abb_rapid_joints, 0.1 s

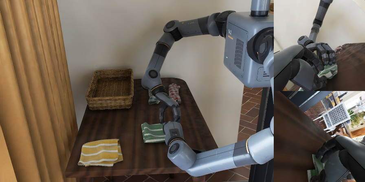R joints 65 55 -97 98 -46 47 50, 386 -16 18, 14 34 -93, -83 55 8, 41, tips 14 15 123, 26 73 124, 6 72 125, -15 72 121. L joints 14 67 -61 98 -13 52 48, 387 110 28, 3 -71 -70, -4 70 -71, 17, tips 17 -30 124, 25 -63 125, 6 -64 125, -14 -63 121. Torso joints 612. Base. Camera 538 1063 648, -1 -92 -40, -100 3 -4
T_ROB_R: MoveAbsJ [65.1,55.0,-97.3,97.9,-46.1,47.5,49.5], vmax, fine, tool0;
T_ROB_R: g_MoveTo 41.2;
T_ROB_R: Set_thumb [13.7,14.6,123.3];
T_ROB_R: Set_index [25.9,72.9,124.4];
T_ROB_R: Set_middle [5.6,71.7,124.6];
T_ROB_R: Set_ring [-14.9,72.4,121.0];
T_ROB_L: MoveAbsJ [13.9,66.7,-60.8,98.4,-13.3,51.6,47.8], vmax, fine, tool0;
T_ROB_L: g_MoveTo 16.9;
T_ROB_L: Set_thumb [16.9,-30.2,123.9];
T_ROB_L: Set_index [25.0,-63.4,124.7];
T_ROB_L: Set_middle [5.6,-63.7,124.5];
T_ROB_L: Set_ring [-14.0,-63.4,121.2];
Set_torso [612.4];
Set_base [0.0,0.0,0.0];

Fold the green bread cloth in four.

T_ROB_R: MoveAbsJ [64.5,55.8,-98.1,99.4,-47.2,43.9,51.9], vmax, fine, tool0;
T_ROB_R: g_MoveTo 33.5;
T_ROB_R: Set_thumb [16.7,20.1,123.3];
T_ROB_R: Set_index [26.1,70.7,124.5];
T_ROB_R: Set_middle [5.6,69.7,124.5];
T_ROB_R: Set_ring [-15.1,70.5,121.0];
T_ROB_L: MoveAbsJ [14.1,66.7,-60.8,98.2,-13.3,51.7,47.9], vmax, fine, tool0;
T_ROB_L: g_MoveTo 17.0;
T_ROB_L: Set_thumb [16.9,-29.5,123.7];
T_ROB_L: Set_index [24.7,-63.3,124.8];
T_ROB_L: Set_middle [5.6,-63.6,124.6];
T_ROB_L: Set_ring [-14.5,-63.6,121.3];
